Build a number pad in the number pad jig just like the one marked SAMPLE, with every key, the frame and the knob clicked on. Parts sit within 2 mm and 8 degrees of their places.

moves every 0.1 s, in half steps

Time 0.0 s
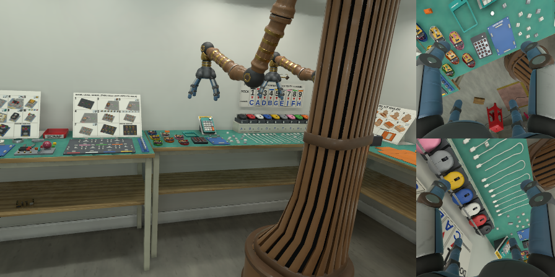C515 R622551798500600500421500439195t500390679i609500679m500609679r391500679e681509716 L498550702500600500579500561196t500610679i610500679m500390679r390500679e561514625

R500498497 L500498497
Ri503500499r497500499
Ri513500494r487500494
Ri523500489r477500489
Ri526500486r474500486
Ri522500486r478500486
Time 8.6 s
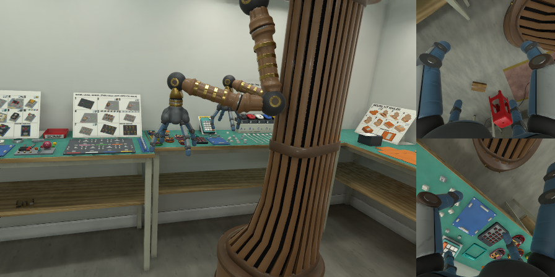C515 R533596699502600501403502476139t500421679i646500657m500579679r354500657e630544661 L468592560500600500578500562196t500610679i610500679m500390679r390500679e571537552

R440522530503502489500t500511500m500489500 L501500501
R443520528503502486500m500489500
R445520526503502486500t500509500m500488500
R443520525503502486500t500511500m500488500
R437520527502502484500t500512500m500488500
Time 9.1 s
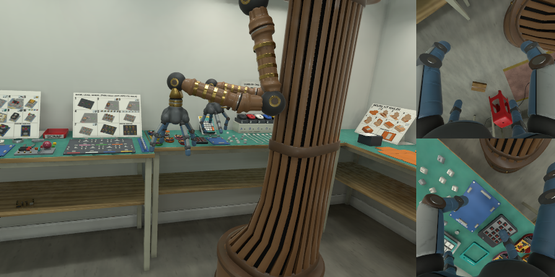C515 R517603707518598505404518478106t500437679i646500657m500562679r354500657e612535692 L468593561500600500578500562196t500610679i610500679m500390679r390500679e571537552

R432522530503504483500t500512500m500487500
R432524530503504486500t500513500m500487500
R437528527502502490500t500513497m500487497
R445528526502500493500t500513492m500487492
R453526521t500512488m500488488
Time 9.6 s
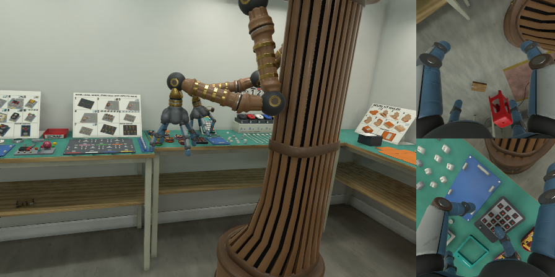C515 R500611715531595506407532481065t500458674i646500657m500542674r354500657e581518701 L468593561500600500578500562196t500610679i610500679m500390679r390500679e571537552

R464524515501500501500t500510488m500488487
R481516510t500509494i499500501m500494497r501500501
Rt500499502i499500500m500500499r501500500
Rt500500499i499500500m500498497r501500500
R504500499t500500497i501500499r499500499
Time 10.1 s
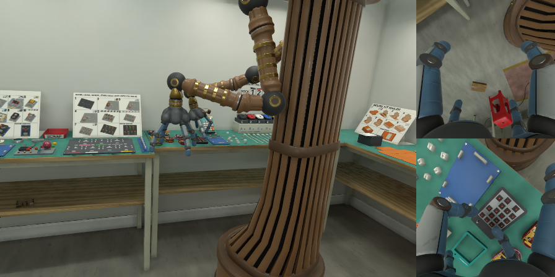C515 R497614717531595506407532481050t500465667i644500658m500534665r356500658e573512700 L468593561500600500578500562196t500610679i610500679m500390679r390500679e571537552

Rt500502495
Rt500504499i500500501m500496498r500500501
Rt500509495i493500506m500486491r507500506
Rt500501499i499500501m500501500r501500501
Rt500498500i502500498r498500498
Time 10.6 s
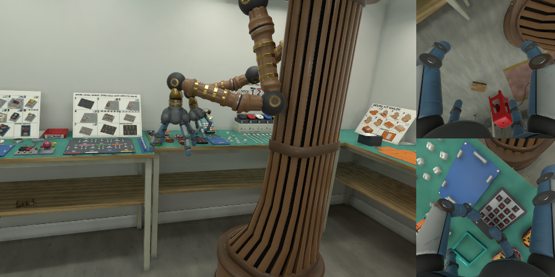C515 R496614717531595506407531481036t500471661i641500662m500527659r359500662e573512700 L468593561500600500578500562196t500610679i610500679m500390679r390500679e571537552

Ri505500496r495500496
Ri504500496r496500496
R503508500499500501500
R504518501
R504520501i501500499r499500499
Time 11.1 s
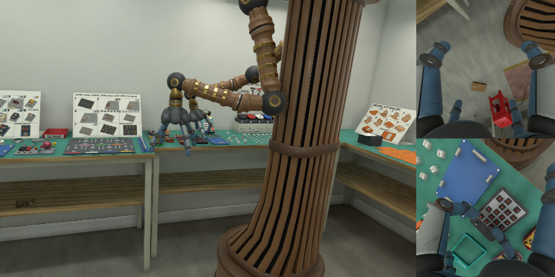C515 R497617717530595506407531481046t500468663i646500657m500533663r354500657e572512699 L468593561500600500578500562196t500610679i610500679m500390679r390500679e571537552

R503518500
R501514499
R501508499
R497504503
R490502504
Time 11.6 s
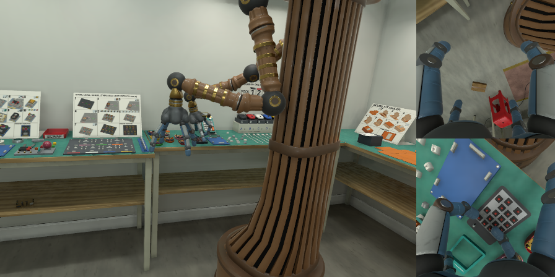C515 R496620717530595506407531481044t500468663i646500657m501531661r354500657e569510697 L468593561500600500578500562196t500610679i610500679m500390679r390500679e571537552

R484502507
R482500507m499502502
R484498507m499504503
R487496504m499505504
R494494503
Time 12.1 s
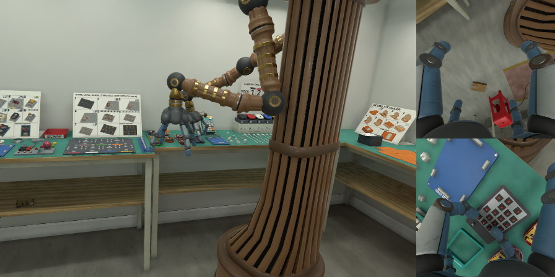C515 R490620719530595506407530481044t500467663i646500657m500530662r354500657e557500692 L468593561500600500578500562196t500610679i610500679m500390679r390500679e571537552

R501492501m499506504
R506482500
R508472500m499505502
R508478500m500500499
Rm500498498
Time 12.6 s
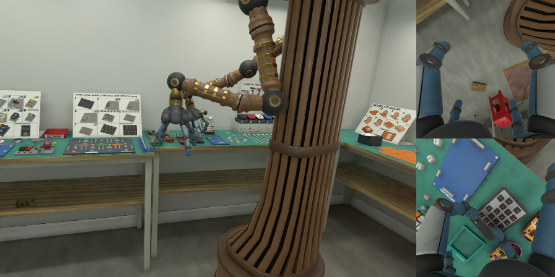C515 R490616720530595506407530481049t500467663i646500657m499536665r354500657e562504696 L468593561500600500578500562196t500610679i610500679m500390679r390500679e571537552

hold
hold
R504486499498500507500t500498501m500502502
R506476497497498514500t500494507m500508510
R507472499496496515500t500487515m500512515
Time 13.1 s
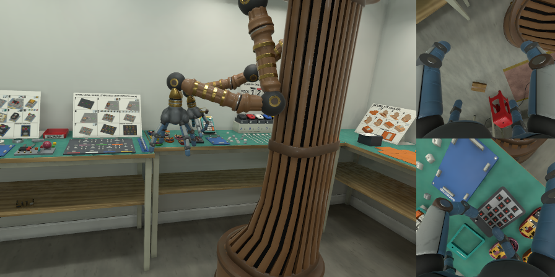C515 R490613719524597505405524480055t500464667i646500657m500539669r354500657e570510700 L468593561500600500578500562196t500610679i610500679m500390679r390500679e571537552

R503474492494496523500t500484513m500517512e572544525
R497478483491496531500t500482508m501517507e587554518
R497490480493496530500t500485502m501515502e573548504
R496506482495496521500
R496512487497498511500t500494500
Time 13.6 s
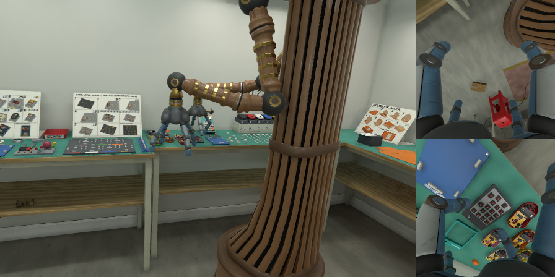C515 R489610715502600501403502476098t500442678i646500657m500559679r354500657e589522703 L468593561500600500578500562196t500610679i610500679m500390679r390500679e571537552

R500508494
R501500499
hold
hold
hold
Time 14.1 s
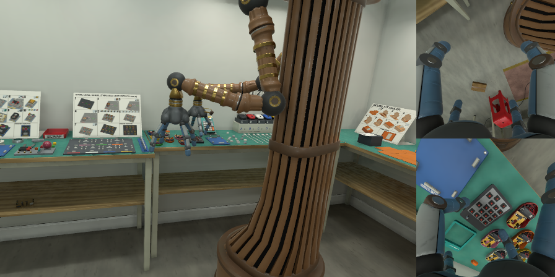C515 R488611715501600500403501476102t500439679i646500657m500561679r354500657e590523702 L468593561500600500578500562196t500610679i610500679m500390679r390500679e571537552

hold
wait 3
R500498500
hold
hold
hold
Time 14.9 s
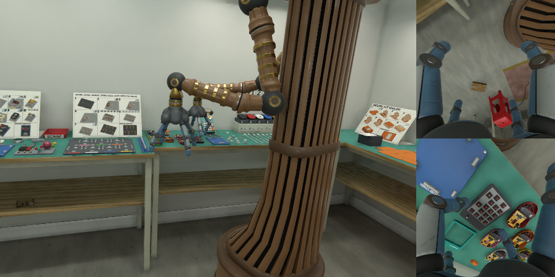C515 R488611715501600500403501476102t500439679i646500657m500561679r354500657e589523702 L468593561500600500578500562196t500610679i610500679m500390679r390500679e571537552

R503518500500504503500
R501538501500508503500
R500538500
R500526500
R503520500500502503500
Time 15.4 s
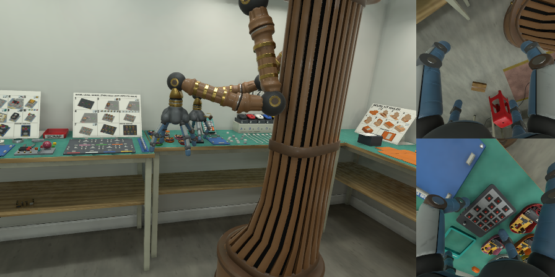C515 R487619715500600500402500479102t500439679i646500657m500561679r354500657e587522701 L468593561500600500578500562196t500610679i610500679m500390679r390500679e571537552

R503514500
R503510500500500500500
R503506500
R503504500
Rm499501500
hold
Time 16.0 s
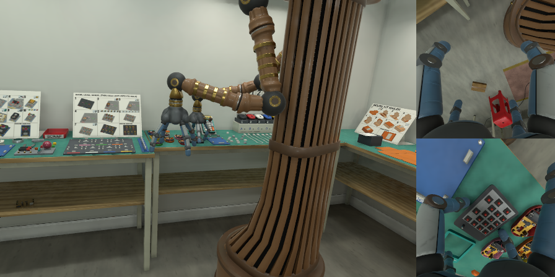C515 R487622715500600500402500480102t500439679i646500657m500561678r354500657e587522700 L468593561500600500578500562196t500610679i610500679m500390679r390500679e571537552

hold
Rt500505500m499495500
R503500500t500511500m499489500
Rt500512500
Rt500504500m500489500
Rm500498500
Rt500506498i496500503m500493498r504500503
Rt500511497i493500506m500488496r507500506
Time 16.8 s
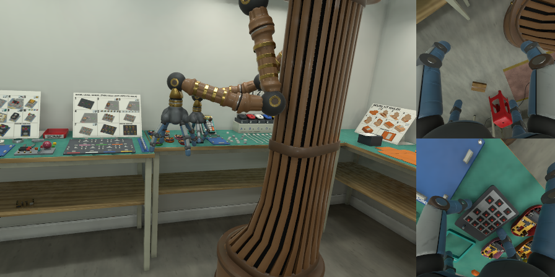C515 R487622715500600500402500480089t500445679i645500658m500553679r355500658e587522700 L468593561500600500578500562196t500610679i610500679m500390679r390500679e571537552

Rt500512497i492500506m500486496r508500506
R504500499t500512497i492500506m500485496r508500506
Ri492500506r508500506
Ri492500505r508500505
Ri492500505r508500505
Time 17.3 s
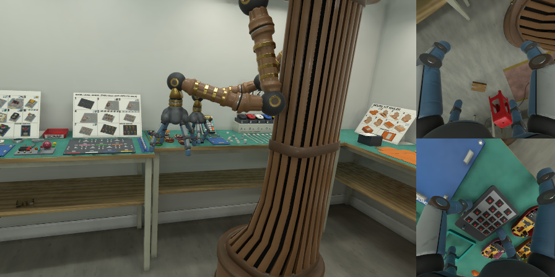C515 R487622715500600500402500480087t500447679i633500667m500553678r366500667e587522700 L468593561500600500578500562196t500610679i610500679m500390679r390500679e571537552

Ri492500505r508500505
R503492500i492500505r508500505
R503484500i493500504r507500504
R503472500i492500504r508500504
R506464500i493500504r507500504
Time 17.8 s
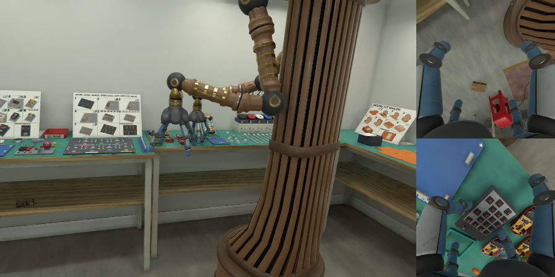C515 R488620715500600500402500480087t500447679i623500673m500553678r377500673e588523701 L468593561500600500578500562196t500610679i610500679m500390679r390500679e571537552

R527462502501500499500
R549468505501498499500i496500502r504500502
R571478507500494500500
R585486510500492500500
R590494510500490500500
